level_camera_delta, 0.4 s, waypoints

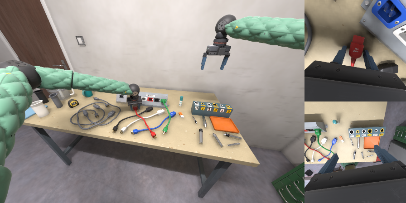R 372 169 642, 0 100 0, 100 0 -1, 110. L -145 524 696, -6 97 25, 97 0 23, 52. Camera 542, 0 55 84, 100 0 0

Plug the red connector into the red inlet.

R500500500500500500500 L500500500500500500460
